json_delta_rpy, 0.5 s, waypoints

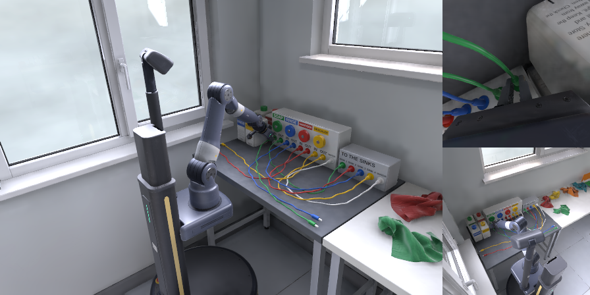R 625 125 57, 68 14 -72, 2 98 20, 14. Base. Camera -584 -1110 812, 51 75 -42, 81 -59 -6

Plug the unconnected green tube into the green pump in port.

{"arm": {"position": {"x": 9.9, "y": -0.3, "z": 0.2}, "rotation": {"roll": -0.1, "pitch": -0.5, "yaw": 0.0}, "grip": 0.00}, "base": {"forward": 0.1, "left": 0.0, "turn_left": 0.0}}
